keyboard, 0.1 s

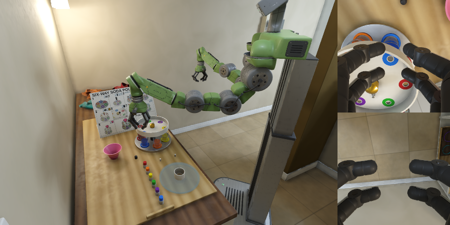R 273 526 1618, 0 100 0, -95 0 -32, 34, tips 19 -25 130, 18 25 130, -18 24 130, -18 -25 130. L -164 532 873, 1 100 0, -99 1 11, 21, tips 18 18 146, 18 -18 146, -18 -19 146, -18 19 145. Base. Camera 719, -1 46 89, 100 1 0

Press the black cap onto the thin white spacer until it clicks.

L> a6 f17 s11 q2 z7
